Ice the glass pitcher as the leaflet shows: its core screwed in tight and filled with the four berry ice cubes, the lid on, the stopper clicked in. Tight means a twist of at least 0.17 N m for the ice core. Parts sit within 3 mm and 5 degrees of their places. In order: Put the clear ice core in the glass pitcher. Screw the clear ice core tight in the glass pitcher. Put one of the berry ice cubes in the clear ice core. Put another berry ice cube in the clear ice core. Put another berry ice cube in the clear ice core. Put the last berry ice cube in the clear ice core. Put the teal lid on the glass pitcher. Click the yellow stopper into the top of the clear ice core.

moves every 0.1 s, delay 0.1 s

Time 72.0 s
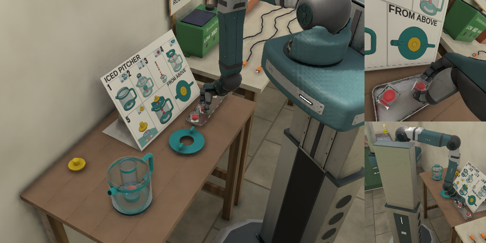C541 R524738545477597497485500599028t515524625i521566626m504568625e543599522

Rt500505499i500496499m500500499
Rt501512497i500493498m500500499
Rt501516496i499491498m500499499
Rm500497499
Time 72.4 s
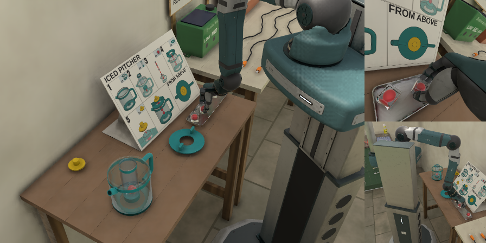C541 R524738545477597497484500599026t515524624i522564626m504566625e543599522

R500498499i499490497m500496499
R500490499
R499481497i500489497
R495470488500497500500
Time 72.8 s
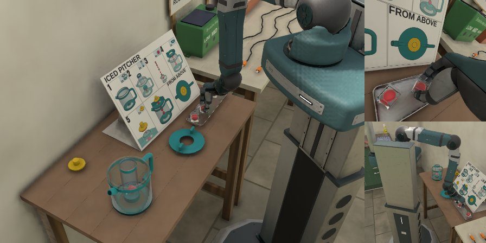C541 R524736544477597497484500599025t515526624i521565626m504566625e543598522

R490463476500495500500
R483463465500492500500
R478468459500489500500
R474473455499487500500
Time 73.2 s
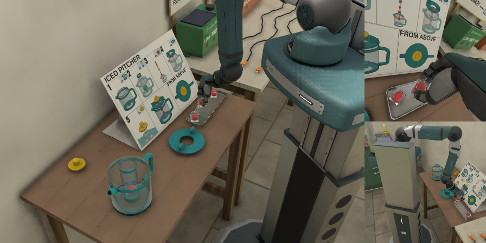C541 R521723536477597496478499598025t515526624i522565626m504566625e538585519

R471476453499486500500
R470478452499485500500
R470480450499485500500
R469482450499484501500
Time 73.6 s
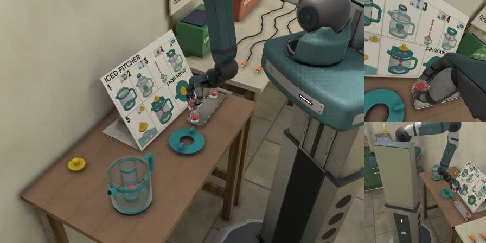C541 R510712517479597491460500592025t515526624i522565626m504566625e526575509

R468483450500484501500
R468485450500483500500
R468486449499483500500
R468486449499483500500
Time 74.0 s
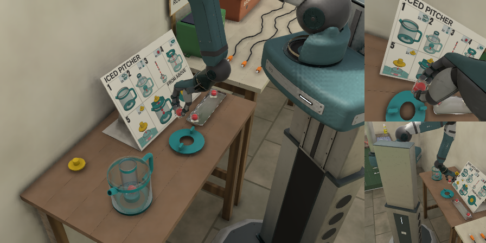C541 R498705498482597487440500580025t515526624i522565626m504566625e514568494

R469487448499483500500
R469488448500483501500
R468489448499484501500
R468490448499484500500t503513497
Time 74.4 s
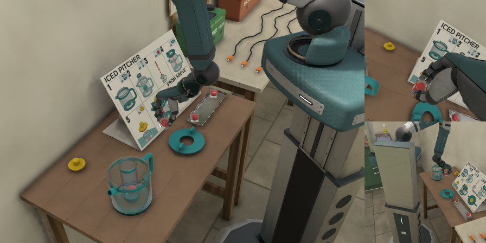C541 R486700477485597483423500563025t515526624i522565626m504566625e506562476

R469490447499484500500
R470491447500485500500
R470492447500485500500
R471495449499487500500
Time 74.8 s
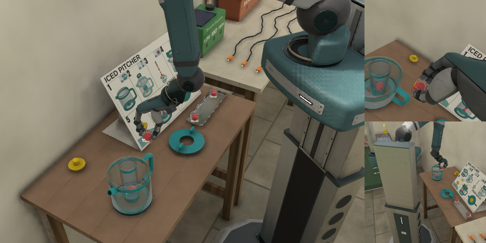C541 R474696456490597479410500544025t516525624i522565626m504566625e503557458

R473497453499489501500
R480500464500491501500
R487502475500494500500
R494502487
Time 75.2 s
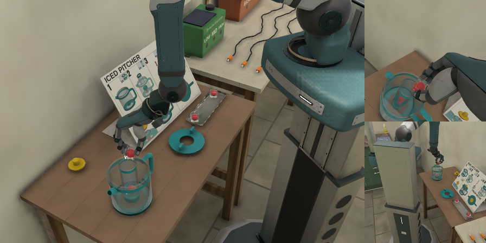C541 R463694438493597478404500529025t516525624i522565626m504566625e502556445

hold
hold
hold
R500505500t500513497m501497499
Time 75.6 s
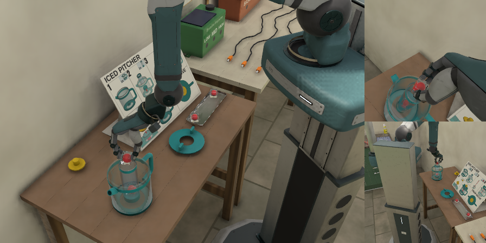C541 R462695435494597477404500527025t516525624i522565626m504566625e502557443

R499510500
R499512501
R499511501t501510498i499492498
R501507500t501503500i500497500m500499500
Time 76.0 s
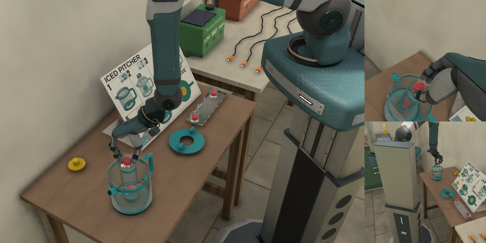C541 R461699435494597477404500527025t515525624i522564626m505566625e501560443

R500503500t500499500i500501500m500501500
Rt500497500i500503500m500503500
Rt500496500i500505500m500505500
Rt500494500i500510499m500507500
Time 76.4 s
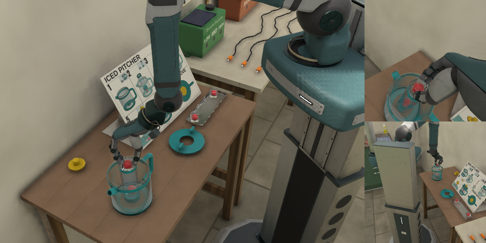C541 R462700435494597477404500527030t515523624i522567626m505568625e500562443

Rt500497500i500507499
hold
hold
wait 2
R503495505500501500500
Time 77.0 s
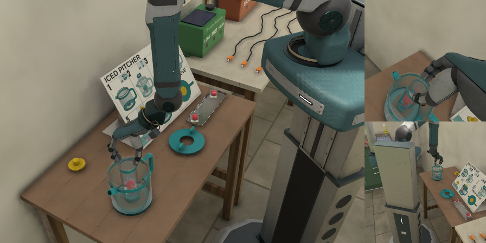C541 R461700435494597477404500527040t515519624i522575625m505574625e500562443

R507491512499503500500
R515495526499508501500
R522504539498512501500
R527510547498515501500
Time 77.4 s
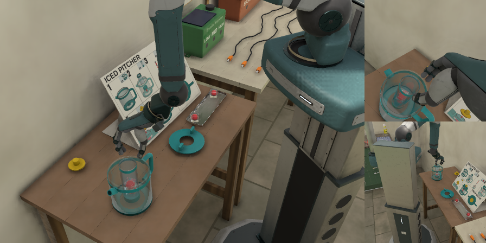C541 R466698442491597477406500534040t515519624i522575625m505574625e501560447

R528512551498517501500
R529514552498518502500
R529515552498518502500
R529515552498519501500
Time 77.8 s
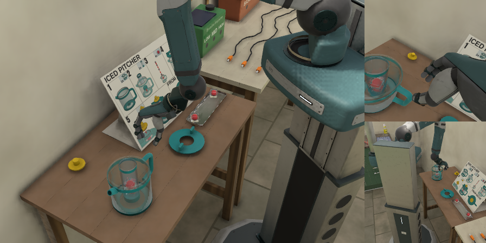C541 R477703463483596477417499556040t515519624i522575625m505574625e501565462

R529516552498519501500
R529517552499519502500
R529518551499519502500
R530518551499519502500
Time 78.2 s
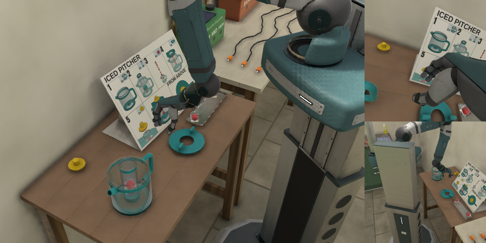C541 R489711486474595480438500578040t515519624i522575625m505574625e506576485

R530519551499520502500
R530519551499519502500
R530519551499519502500
R530519550500519502500
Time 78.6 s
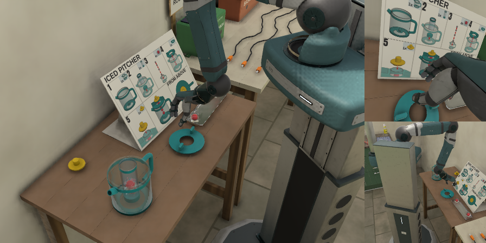C541 R499718503467593485458500591040t515519624i522575625m505574625e514583498

R530519550500518502500
R528520547500517502500
R526519543500515502500
R520516533500511501500
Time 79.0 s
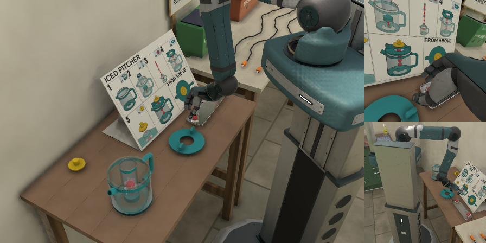C541 R510726523461592493482500598040t515519624i522575625m505574625e526591512

R514512522500507501500
R508507511
hold
R502500501500500500500
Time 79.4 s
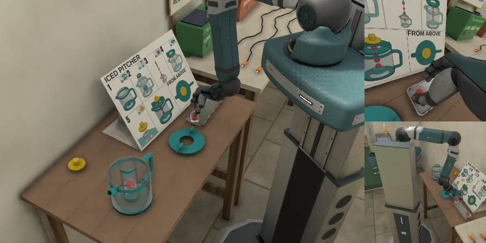C541 R514730531460591496491500600040t515519624i522575625m505574625e533596517

hold
R501502500500500500500
R500508500
R501515500t500506500i500496500m500495500
R501518501500500499500
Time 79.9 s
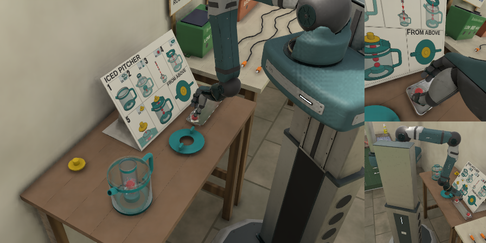C541 R515732531460592496491500600040t515519624i522574625m505574625e534599517

R501516500t500506500i500496500m500495500
R500509500t500505500i500496500m500495500
Rt500504500i500496500m500495500
Rt500499500i500496500m500495500
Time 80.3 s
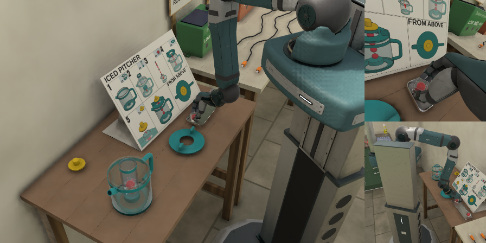C541 R515738531460592496491500600028t515526625i522570625m505568625e534603516

R500500500t500503499i499500500m499500500
Rt501509498i499498499m500499499
Rt501515497i499495499m500498499
R500499500i500493498m500496498
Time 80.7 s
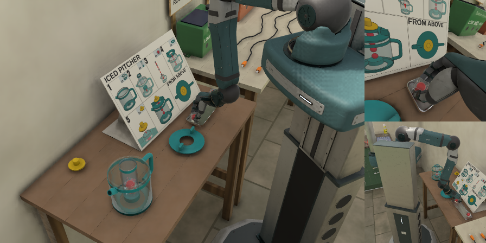C541 R515738531460592496491500600027t515526624i521568625m504567626e534604516

R499491499500500500500t500513497i500492498m500494498
R497483496500499500500i500491498
R489476486500495500500
R481473474500491500500
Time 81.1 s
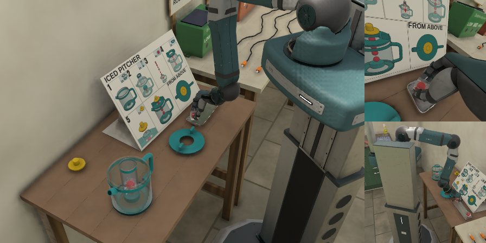C541 R515734530460592496490500600025t515528624i521568625m504567625e533600516

R474473465500488500500
R471474460500487500500
R471475458500486500500
R471476457500486501500
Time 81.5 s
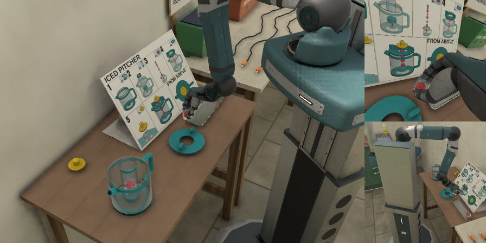C541 R506723518462592491476500597025t515528624i521568625m504567625e524590509

R471477456499486501500
R471477454499486500500
R472476454499485500500
R473477454500485500500
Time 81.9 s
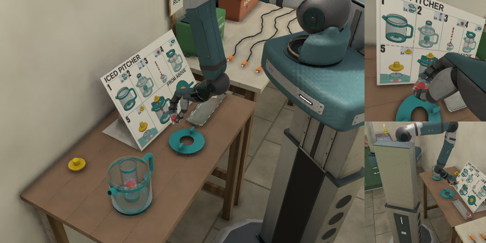C541 R493712498465592482455500589025t515528624i521568625m504567625e510578493

R474478453500485501500
R474478452499485501500
R475479451499485500500
R476481450499485500500
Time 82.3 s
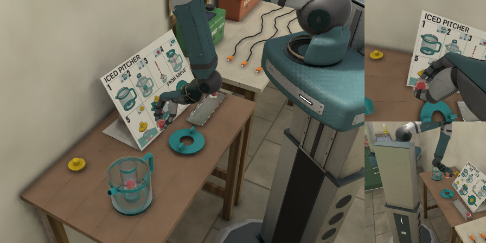C541 R484704481469592476439500579025t515528624i521568625m504567625e505571480

R477483449499485500500
R476484449500485500500
R475487449500485500500
R474490449499486501500
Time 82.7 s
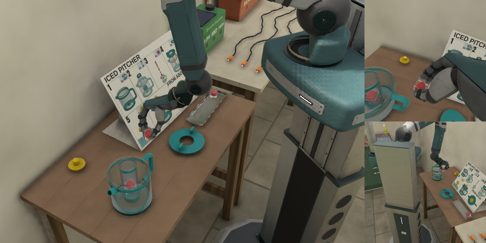C541 R475697461475592470424500564025t515528624i521568625m504567625e502562463

R475493451499488501500
R477496455499489500500
R481500466500492500500
R487503478500495500500
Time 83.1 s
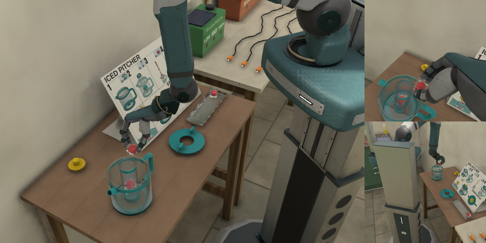C541 R464694440481592465412500548025t515528624i521568625m504567625e501559446

R494503489500497500500
hold
hold
hold
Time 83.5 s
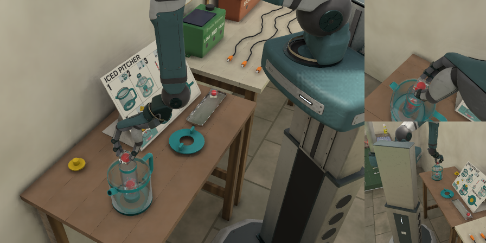C541 R462695436482592465411500545025t515528624i521568625m504567625e501560444

R502505499
R502510499
R502512499
R500510499t500509498i500494499m500496499
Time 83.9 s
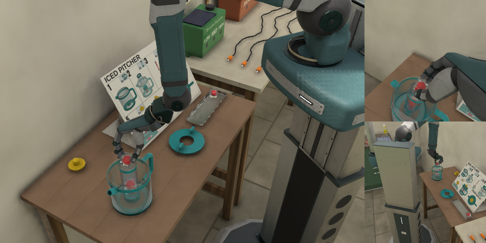C541 R462697435482592465411500545025t515528624i521568625m504567625e500562444

R500507500t500503500i500498500m500499500
Rt500499500i500501500m500501500
Rt500497500i500503500m500503500
Rt500496500i500505500m500505500
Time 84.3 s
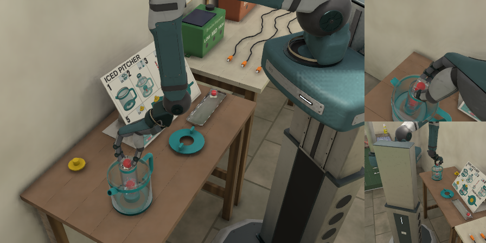C541 R462700435482592465411500545028t515526625i521569625m504568626e499565444

Rt500493500i500506500m500507500
Ri500503500m500504500
Rt500497500
hold
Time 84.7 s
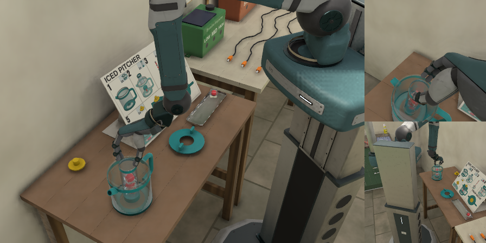C541 R462700435482592465411500545040t515520625i521574625m504574626e499564444

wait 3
R503495504500501500500t500498500i500502500m500502500
R506491511500502500500
R513495524501505500500i500502500
R520502537502507500500
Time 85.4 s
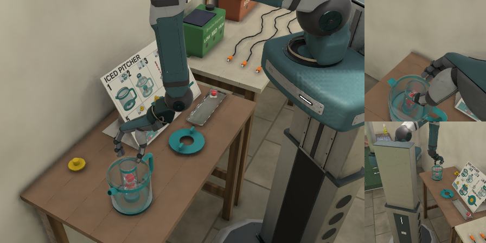C541 R464697438481592465412500547043t515518625i521576625m504576626e500563445

R525509545503508500500
R527512548504509499500
R527513549504510499500
R527514550503511499500
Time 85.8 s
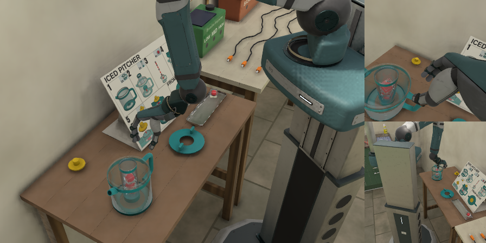C541 R475702459478594473419498559044t515518625i521576625m504576626e500567462

R526514550503511499500
R526515550504511499500
R527512550504512499500
R529509550503513498500
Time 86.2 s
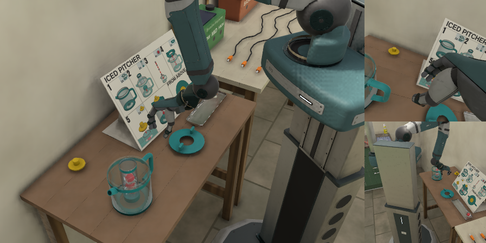C541 R484707477475595480428496569044t515518625i521576625m504576626e502572475

R529509550503513498500
R529510550503512498500
R529510550503512498500
R528510550503512497500
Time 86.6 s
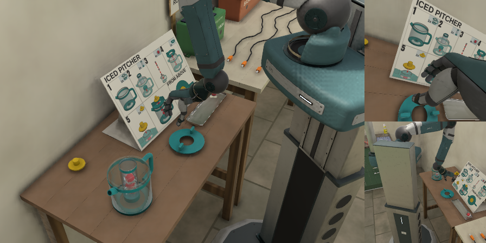C541 R496711497475596488442495581044t515518625i521576625m504576626e510577492

R528510550503512497500
R529511550503511497500
R529511550503511497500
R529512550503510497500
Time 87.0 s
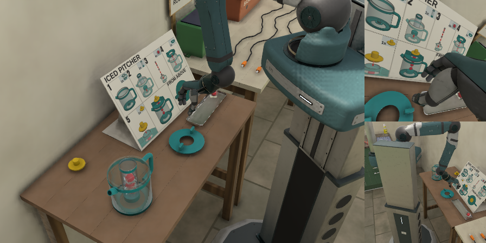C541 R508716520478597496457494590044t515518625i521576625m504576626e525581510

R529512549502510497500
R529512549502509497500
R528511550502509497500
R528512549502508497500
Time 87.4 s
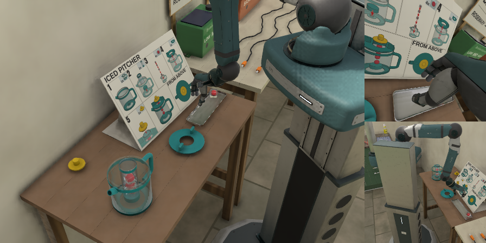C541 R518721537481598501468493594044t515518625i521576625m504576626e535583517

R528513549502507497500
R528513548502507497500
R528514546501506497500
R525513542501505497500
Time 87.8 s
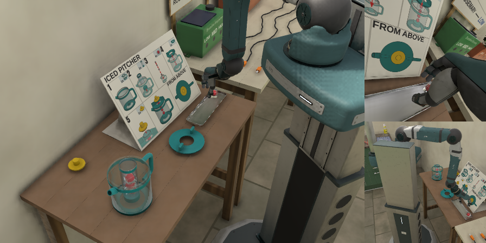C541 R529726557485599505478492597044t515518625i521576625m504576626e547588524

R520511532501503497500
R513509521501502498500
R507505511
hold
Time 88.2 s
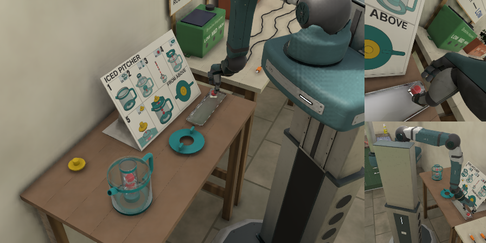C541 R536731569489599506481492598044t515518625i521576625m504576626e554594527

hold
hold
R501507500
R500515500t501506500i500495500m500494500
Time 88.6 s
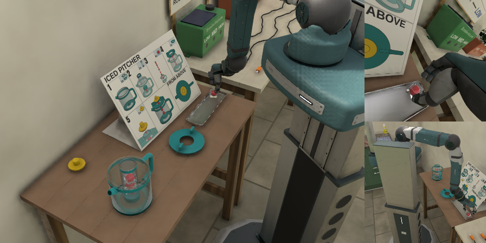C541 R536731570489599506482492598044t515518625i521576625m504576626e555594527

R500518500
R500515500501500500500t500506500i500495500m500494500
R500509500t500506500i500495500m500494500
R500503500t500505500i500495500m500494500
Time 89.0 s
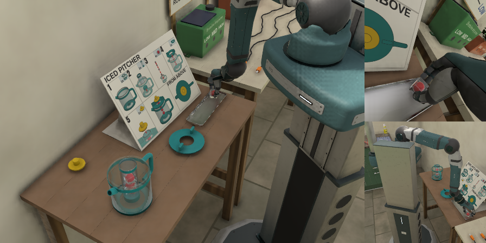C541 R536738570489599507481491598032t515524625i521571625m504570626e555601526

Rt500505500i500495500m500494500
Rt500502499i500499499m500499499
Rt500508498i500497499m500498499
Rt501513496i500494498m500497498
